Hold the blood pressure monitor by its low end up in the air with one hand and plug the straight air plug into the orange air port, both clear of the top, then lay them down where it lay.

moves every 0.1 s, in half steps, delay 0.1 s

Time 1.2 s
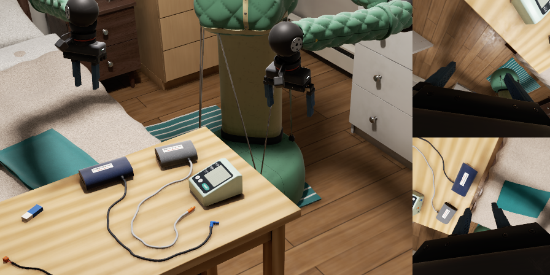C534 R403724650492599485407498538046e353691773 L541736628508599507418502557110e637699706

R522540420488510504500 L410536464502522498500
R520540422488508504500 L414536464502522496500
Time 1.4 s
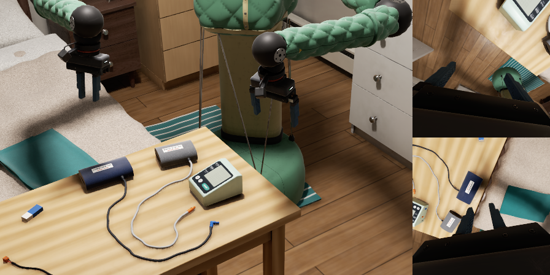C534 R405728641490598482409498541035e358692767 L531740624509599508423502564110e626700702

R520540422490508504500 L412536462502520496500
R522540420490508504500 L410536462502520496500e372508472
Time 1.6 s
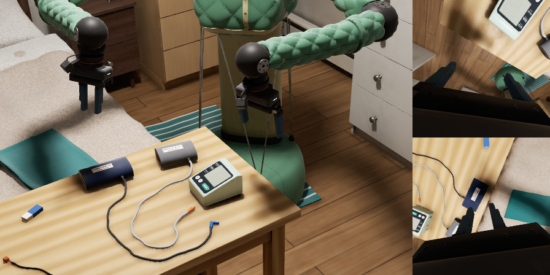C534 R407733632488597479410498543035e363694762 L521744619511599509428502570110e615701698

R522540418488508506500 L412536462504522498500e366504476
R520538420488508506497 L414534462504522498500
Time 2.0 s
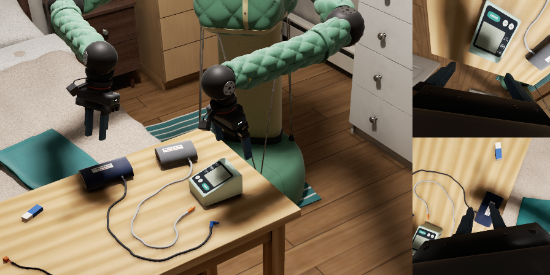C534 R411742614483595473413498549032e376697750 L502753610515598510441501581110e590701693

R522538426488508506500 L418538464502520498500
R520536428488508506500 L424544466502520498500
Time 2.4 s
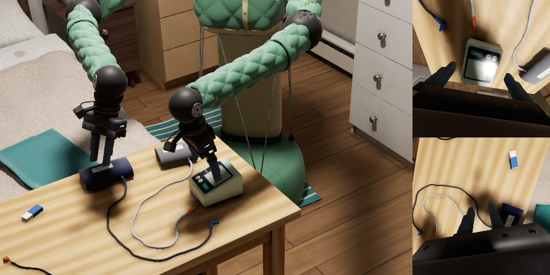C534 R415751597478592467416499554032e392700740 L484762602519598511453499588110e559703693

R512510472 L494536500498502500500
R508502488 L502514502
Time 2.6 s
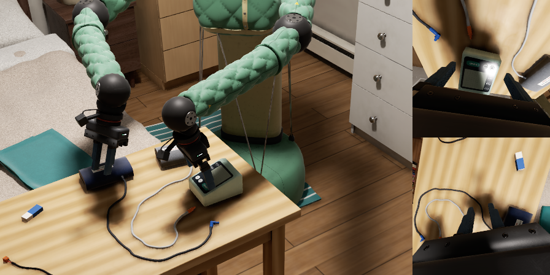C534 R416754592477591466417500556032e398701737 L481768601520598510454500589110e553705695

R506498498498500502500 L502502504
hold
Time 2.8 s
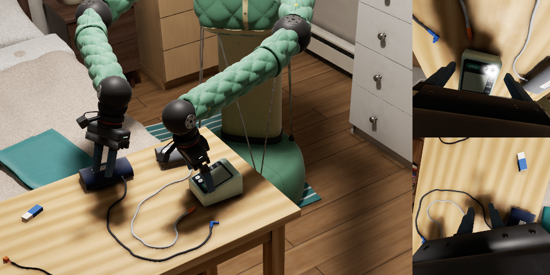C534 R417754591477591465417500556032e400701736 L481769601519598510455500589110e551706695

L502498504
hold
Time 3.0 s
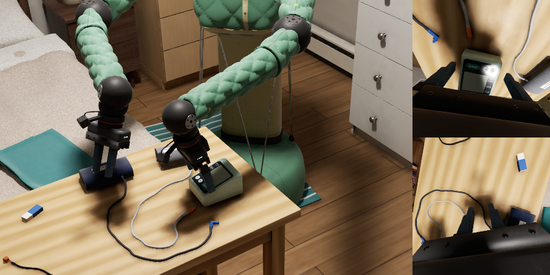C534 R417754591476591465417500556032e400701735 L481769601519598510455500589110e552707695

hold
L504508504
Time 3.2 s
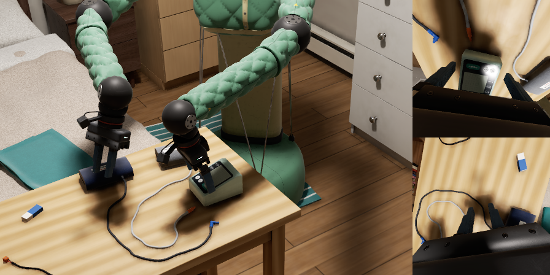C534 R417754591476591465417500556032e400701735 L481769601519598510455500589110e551707695

L506524506
L508536506500502500500
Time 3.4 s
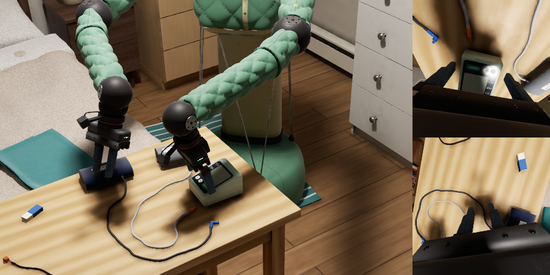C534 R417754591476591465417500556032e400701735 L482771601519598510455500589110e551707695

L508540506
L506538506
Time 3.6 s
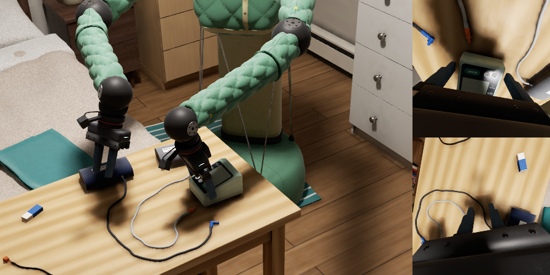C534 R417754591476591465417500556032e400701735 L482776601520598510455500589110e552709695

L504532506
L502520506e444510514
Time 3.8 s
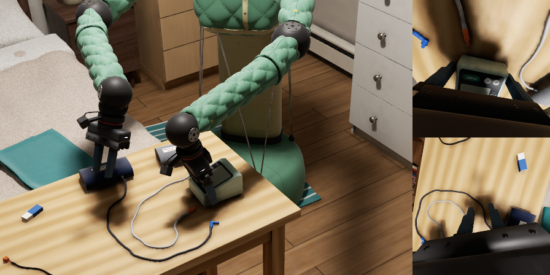C534 R417754591476591465417500556032e400701735 L483780601520598510455500589110e551712696

hold
L502494504
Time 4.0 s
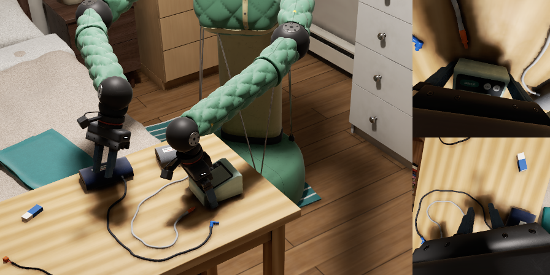C534 R417754591476591465417500556032e400701735 L483782601520598510455500590110e551713696

L502498506500500500460
L502498506500500500460
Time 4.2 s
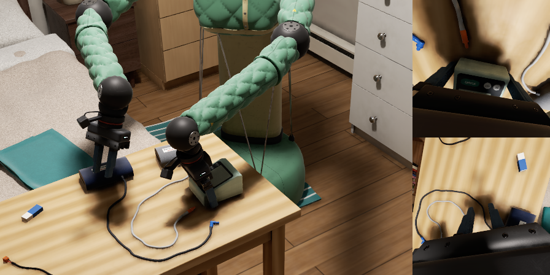C534 R417754591476591465417500556032e400701735 L483782601520598510455500589110e551712696

L502496506500500500460
L504496504500500500490
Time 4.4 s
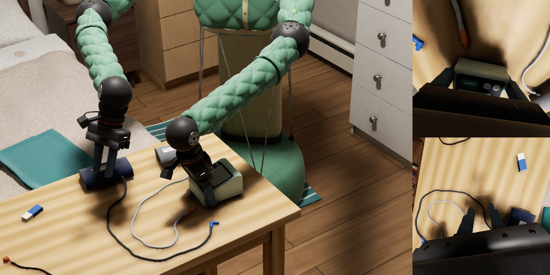C534 R417754591476591465417500556032e400701735 L482782601520598510455500590096e551712696

L504496504500500500490
L502496504500500500490
L502496506
hold
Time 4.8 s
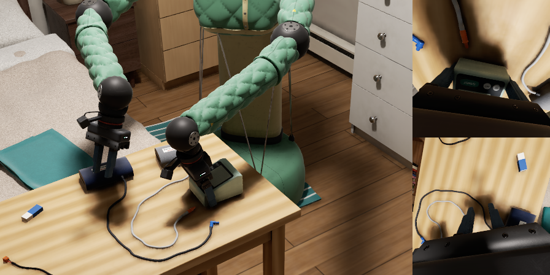C534 R417754591476591465417500556032e400701735 L483782601520598510455500589096e551712696

hold
hold
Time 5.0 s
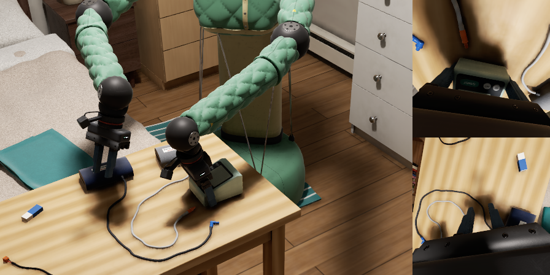C534 R417754591476591465417500556032e400701735 L483782601520598510455500590096e551712696

hold
R500502480502498500500 L502480504
R502508458502496498500 L504464504500498500500
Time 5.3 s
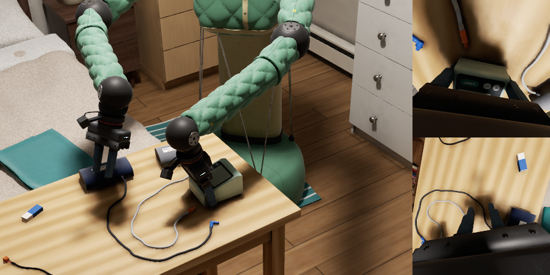C534 R417754591476591465417500556032e400701735 L483782601520598510455500590096e551712696

R528510460502494498500 L514456500500494500500
R548510472502494500500 L520454498500490500500
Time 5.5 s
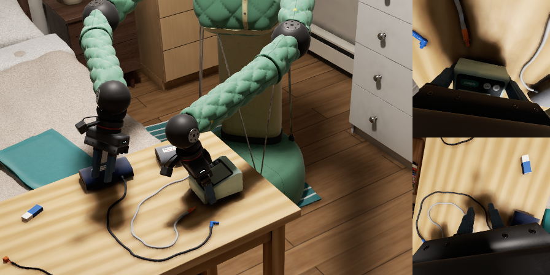C534 R417756586478591466417500555032e409701732 L483779601520598510455500589096e552711695

R564510480502496500503 L530452492502486500500
R584510492500496500500 L548460486502476500500
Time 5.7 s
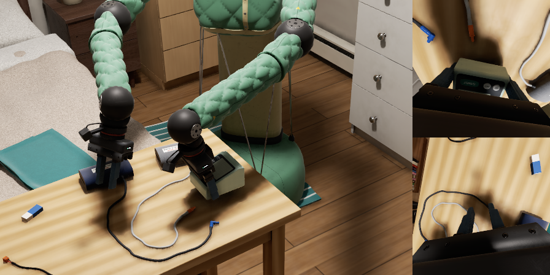C534 R421758582479592467415500553032e419701728 L484775600519598510451500587096e554709695

R602510506500496500500 L564468482502464502500
R606510512 L576472482502460502500
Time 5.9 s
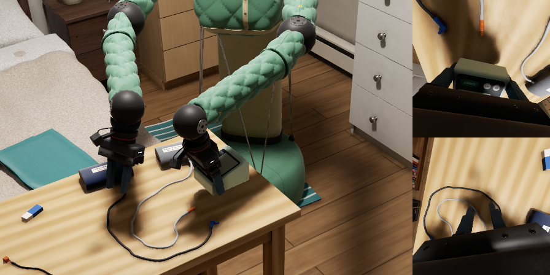C534 R430759580479592467415500552035e428702726 L489770598518598513444499583096e556707694

R606508514500498500500 L582474490502460500500
R606508518 L586476498502460500500e520496496
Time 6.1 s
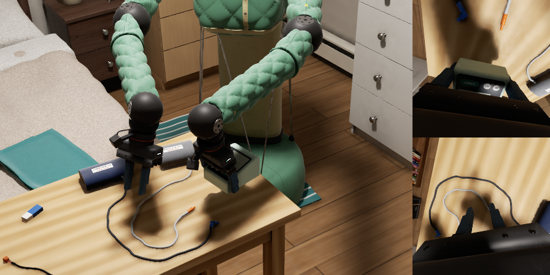C534 R441761580480592467414499551035e432702725 L497768595514598516432498573096e561707694

R602508518500498498500 L586476502504460502500e528496498
R600516518 L584472506504462502500e532502498
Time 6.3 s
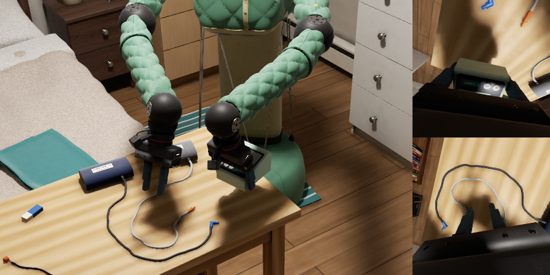C534 R453762581480592467414499551035e436703724 L507766595512598518422498562096e570706693

R580526518 L574478510502468500500e530508500
R552534514500498498500 L560482510502474500500e520504500
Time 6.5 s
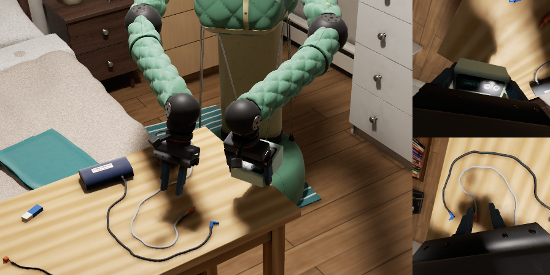C534 R464764582480592467413500550035e441704724 L516763595507598521413496550096e580706693

R522534510 L540486508502482500500
R504520508 L520488506502490500500
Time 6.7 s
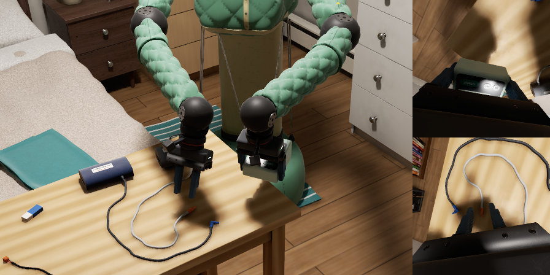C534 R471769582481592467413500550035e444707724 L523762595505597522409496540096e587706693

R498504510500500500500
R498496510
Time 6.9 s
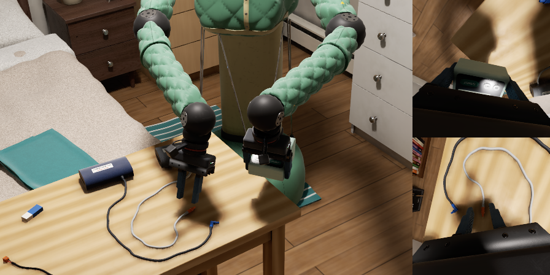C534 R472772582481592467413500550035e445708724 L526761596504597522407495536096e590706693

L500494504
L502494504
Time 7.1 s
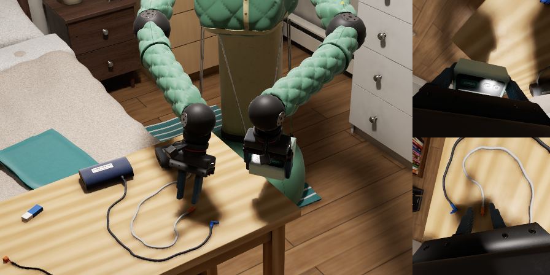C534 R472772582481593467413500550035e446708723 L526761596504597522407495536096e590706693

R500494510 L500494504502500498500
hold
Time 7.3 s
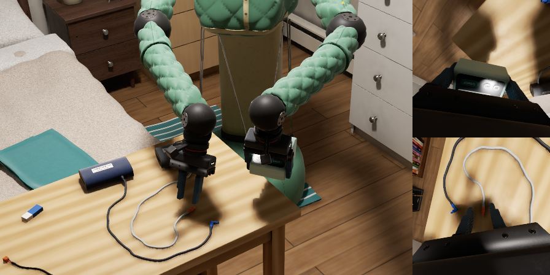C534 R472772582481593467413500550035e446708723 L527761596504597522407495536096e591706693

L498494504
R498500508
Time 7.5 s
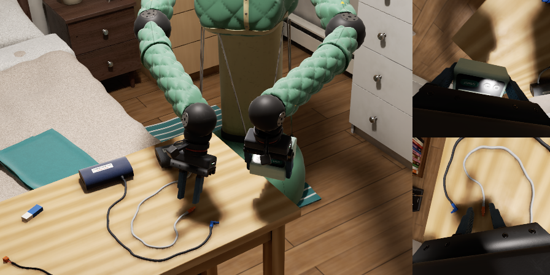C534 R472772582481593467413500550035e446708723 L526761596504597523407496536096e590706693

R496514508
R496526508500502500500
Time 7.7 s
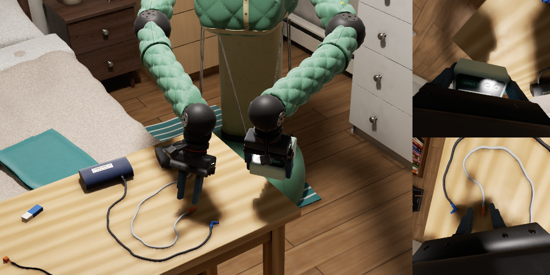C534 R472773582481593467413500550035e446709723 L526761596505597523407496536096e590706693

R496530508
R498528512
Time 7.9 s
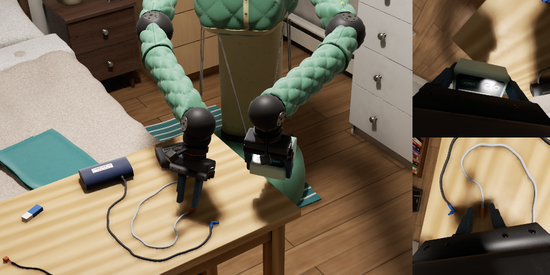C534 R471776582481593468414500550035e449710723 L527761596505597523407496536096e590706693

R496524516
R496516518
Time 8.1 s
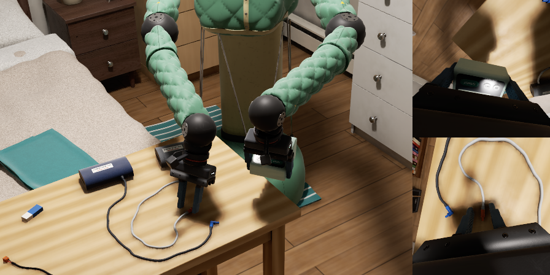C534 R471780582481593468414499551035e451712724 L527761596504597523407496536096e590706693

R498504516 L498494504
L498494504
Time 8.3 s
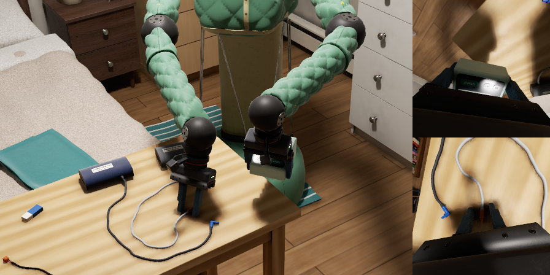C534 R471782582481593467414500550035e451713724 L527761596505597523407496536096e590706693

hold
R498502514500500500465
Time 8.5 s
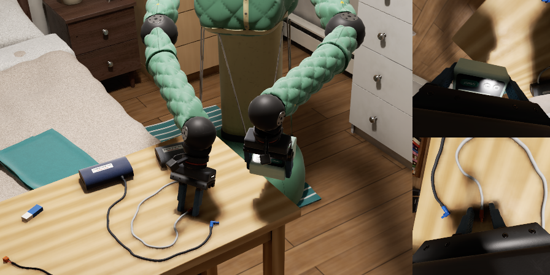C534 R471782582481593467414500550035e451713724 L526761596505597523407496536096e590706693

hold
hold
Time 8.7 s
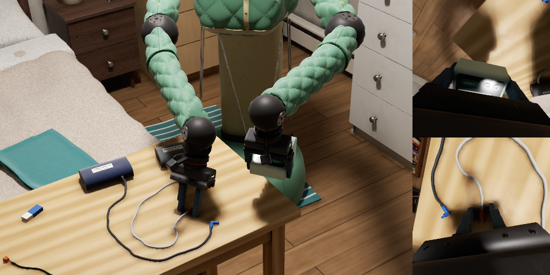C534 R471782582481592467414500550030e451713724 L527761596504597523407496536096e589706693

hold
hold
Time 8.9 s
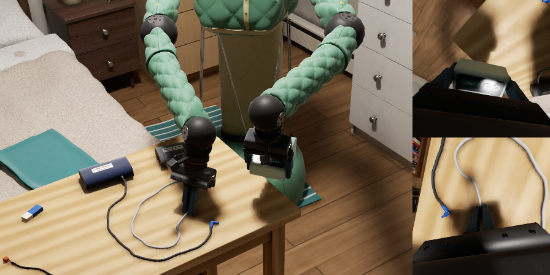C534 R472782582481592467414500550007e451713724 L526761596505597523407496536096e589706693

hold
R496478510
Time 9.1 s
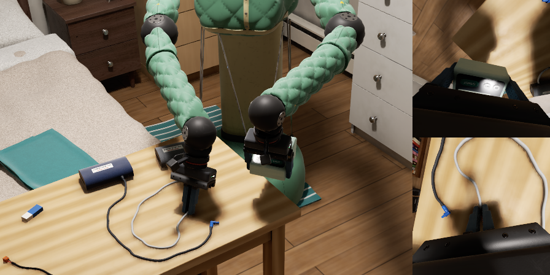C534 R472782582481592467414500550007e451713724 L527761596505597523407496536096e589706693

R496456508
R492456516 L492492508
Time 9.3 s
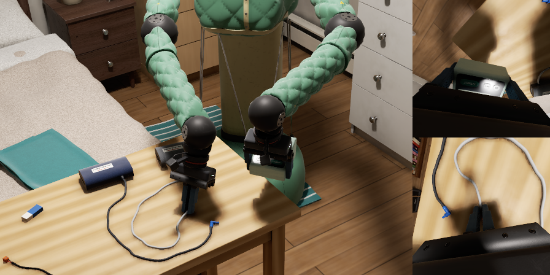C534 R471780582481593467414500550007e451713724 L526762595505597523407496536096e589706693

R484472532 L482492510
R470486544 L466494514500502500500
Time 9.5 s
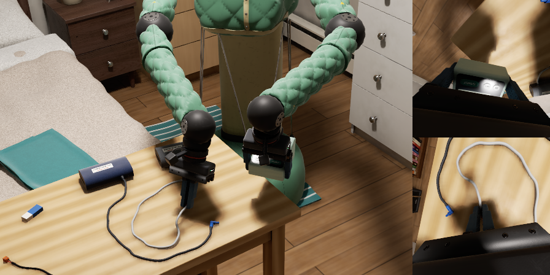C534 R470777583480592467414499551007e447711724 L525761596504597523407496536096e589706693

R462492552498500498500 L452496516
R460500556 L444496518502504498500
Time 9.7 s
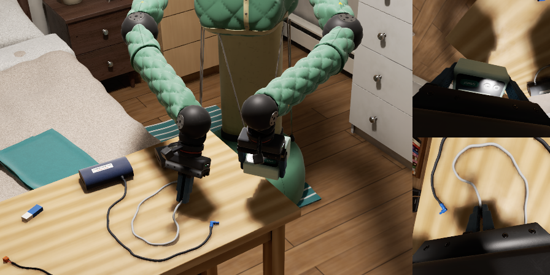C534 R467776588480592467414500550007e435711725 L521761597505597523407496537096e588706693

R462506556e440528522 L440496518
R470510548 L446496518502504498500
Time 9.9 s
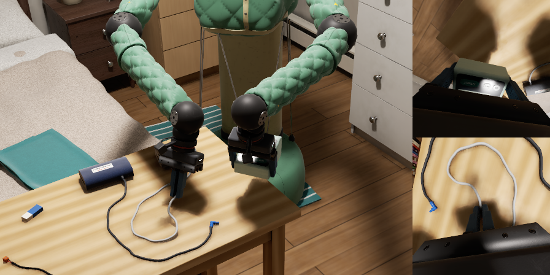C534 R463777594481592466414501550007e423711728 L515762599506597523408496538096e584707693

R476512536 L458496516
R488508520 L474496510
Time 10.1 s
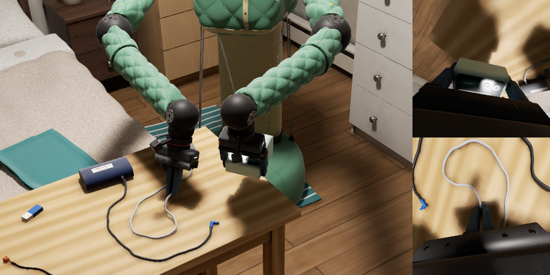C534 R460778598481592466414501550007e415713731 L510762600506597524408497539096e580707693

R496500508
L500494504
